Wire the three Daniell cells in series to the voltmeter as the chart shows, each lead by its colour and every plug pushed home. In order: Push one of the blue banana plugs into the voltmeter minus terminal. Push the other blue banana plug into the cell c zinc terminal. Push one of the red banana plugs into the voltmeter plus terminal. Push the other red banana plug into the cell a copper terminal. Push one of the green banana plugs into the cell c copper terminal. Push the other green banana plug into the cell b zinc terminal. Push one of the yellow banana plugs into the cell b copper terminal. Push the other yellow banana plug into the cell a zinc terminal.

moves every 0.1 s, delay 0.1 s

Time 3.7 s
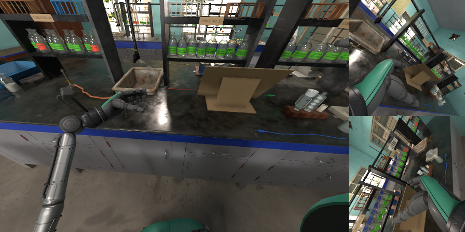C542 R610518333479509597595526519096t515488623i521606624m504606625r487607622l472604602e602586249 L467562342599506511511504401096t515512623i521394624m504394625r487393622l472396602e421603238 E492538

hold
R500497499e495501506 L500497500
R500491499e486499517 L500490499e493489499
R500482499e478493525 L500481499e489479498
R500475499e475485529 L499474499e488472498
R500471499e476479529 L499471500e490470499
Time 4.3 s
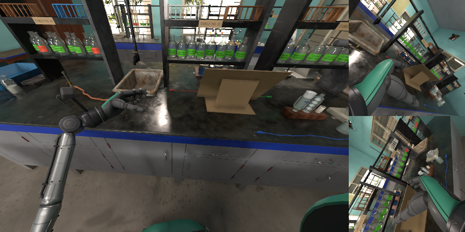C542 R610517333478509597595526519096t515488623i521606624m504606625r487607622l472604602e598588256 L467561342599506511511504401096t515512623i521394624m504394625r487393622l472396602e419603239 E492538

R500474500e478479523 L500475500e492472499
R499477501e479479519 L500478500e494474498
R499480501e478481516 L500481500e495475497
R500482501e474481516 L500482500e495475497
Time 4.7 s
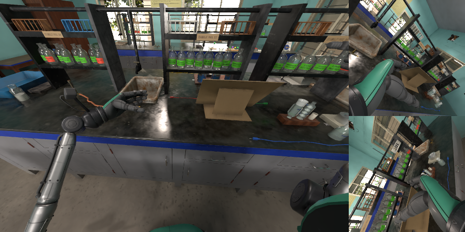C540 R610517336478509597595526519096t515488623i521606624m504606625r487607622l472604602e589590269 L467561345599505511511504401096t515512623i521394624m504394625r487393622l472396602e415601242 E492538

R500487501e469484513 L500488500e497476495
R499494501e472491513 Le497486496
R499499501e484497509
Re495501505 L500502501
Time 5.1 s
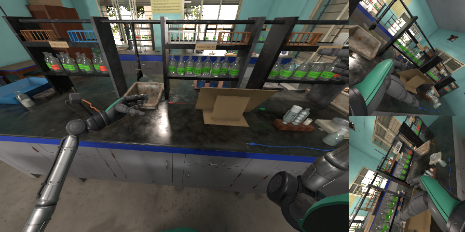C539 R610520338478508597595526519096t515488623i521606624m504606625r487607622l472604602e577592277 L467564347599505511511505401096t515512623i521394624m504394625r487393622l472396602e413601242 E492538

hold
hold
hold
Lm500502500
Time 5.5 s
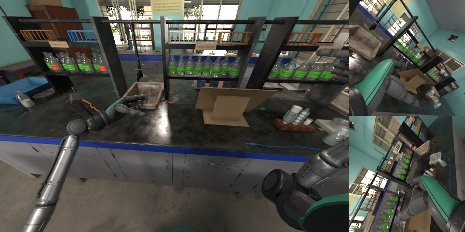C539 R609520339478509597595526519096t515488623i521606624m504606625r487607622l472604602e576592278 L467564348599506511511504401096t515512623i521394624m504394625r487393622l472396602e413601242 E492538

Li498500500m500519499r500511501l500502501
Li496500500m500544485r500542494l502524507
Li495500500m502554462r502563467l506554496
Lm502540457r503549448l507560468
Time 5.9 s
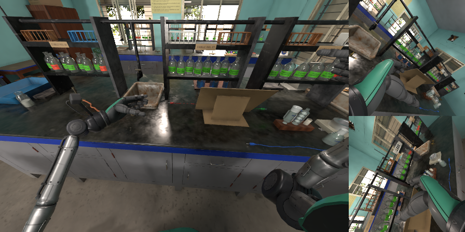C539 R609520339479509597595526519096t515488623i521606624m504606625r487607622l472604602e576592278 L467564348599505511511504401091t515512623i519395624m504418622r487411622l472403606e413601242 E492538

Li498500500m502516470l505537455
Lr501503481l501510466
Lm500501494l500500486
Lm500500496r500500498l500498495
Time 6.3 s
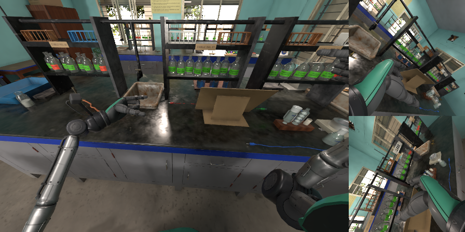C539 R609520339479509597595526519096t515488623i521606624m504606625r487607622l472604602e576592278 L467564348599505511511504401071t515512623i515395624m506456579r490460571l479462566e413601242 E492538

Rm500498500 Lm500500497r500499496l500499497
Ri498500500m500481499r500489501l500498501
Ri496500500m500456485r500458494l502476507 Lr500500498
Ri495500500m502446462r502437467l506446496 Lr500500499
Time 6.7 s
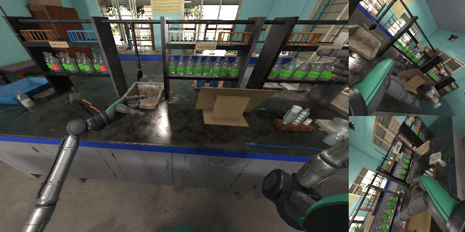C539 R609520339479509597595526519096t515488623i521606624m504600625r488604622l472604603e576592278 L467564348599506511511504401072t515512623i515394624m506456575r490460567l478461560e413601242 E492538

Rm502460457r503451448l507440468
Ri498500500m502484470l505463455
Rl501490466
Rm500499494l500500486
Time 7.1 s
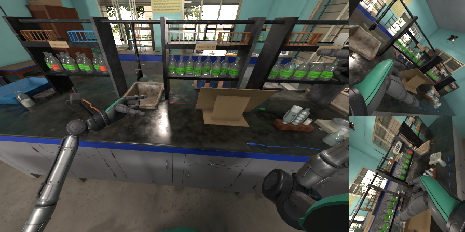C539 R609520339479509597595526519072t515488623i516604624m506544581r490540574l479538576e576592278 L467564348599505511511504401072t515512623i515394624m506456575r490460566l478461560e413601242 E492538

Ri500499500m500500496r500500495l500501494
R499501501499500498500t500506501i500494501m500500497 L501501499500500502500t500494502i500505502
R497503504497499495500t500511501i500489501 L501503499501501506500t500489502i500511502
R494505507494498492500t500512501i500486501 L502506499502501510500t500489501i500511501
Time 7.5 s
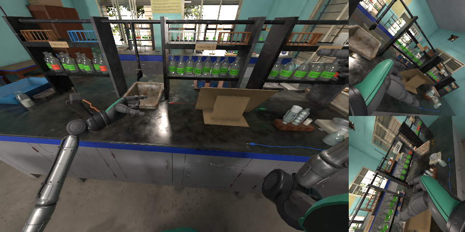C539 R609520339479509597595525518069t515489623i515603624m506544575r490540567l479539560e576592278 L467564347599506511511504401070t515511623i515396624m506456575r490460566l478461560e413601242 E492538

R492507511492497489500t500513500i500486500 L503508499503502513500t500489500i500512500
R490508513491497486500t500512500i500487500 L505509498504502516500t500491499i500510499
R489509514491497484500t500513500i500487500 L505510498504502519500t500490500i500511500
R489509514490497484500t500513500i500488500 L506511498504502520500t500488500i500512500
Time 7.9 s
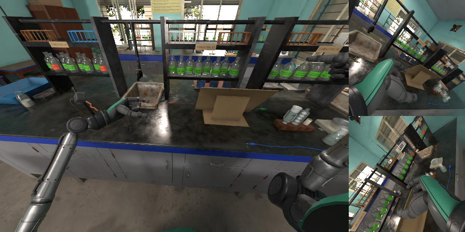C539 R606523343478522595597513520043t515506624i515584625m506544575r490540566l479539560e579592275 L468568347597523509507510401047t515496625i515412625m506456575r490460566l478461560e409599244 E492538

R489510514490496484500t500511500i500488500 L506512498504503519500t500489500i500512500
R489510514490496484500t500509500i500495500 L506511498504503519500t500490500i500512500
R488510515490496484500t500508500i500496500 L506511498504503519500t500491500i500505500
R488509515490497484500t500503499i500494499m500500499 L506512498504502519500t500492500i500505500
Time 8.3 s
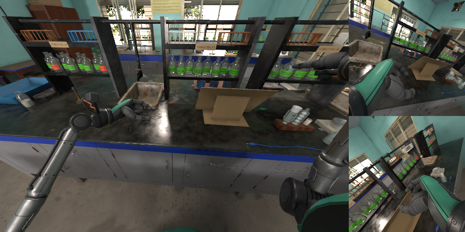C539 R602528348480540589597494524023t515520624i516571625m506544574r490540566l479539560e585591272 L470574346588547508500517401026t515483625i516427625m506456574r490460566l478461560e405595247 E492538

R488510515490497484500t501515496i502481495m500500497r500501498l500501498 L507512498504502519500t500497499i500506499m500500499r500500499l501500499
R488510515490496484500t500499500i499500500m500499500r500501500l501500500e517490496 L507512498504503520500t501485496i502520495m500500497r500500497l501500498
R488510515490496484500t501512498i501492498m500500499r500500499l500500499 L507511498504503520500t500497499i500503499m501500500r500501500l501500500
R488509515490496484500t499495502i498509503m500500502r500500501l500500501 L507512497504503519500t501486497i501510497m500500499r500500499l500500499
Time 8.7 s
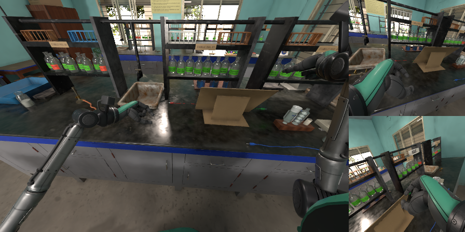C539 R597533354487556582592477531006t516530622i517559623m506543573r490540565l479539559e591588270 L472580345572569509492521403011t516473623i516437624m506456573r490460565l479461559e402592250 E492538

R488510515490497484500 L507512497504502519500t499506502i498490503m500500502r500500501l500500501
R488510515490497484500 L507513498504502519500
R487510515490496484500 L507513498504503519500
R487510515490496484500 L508513497505503519500
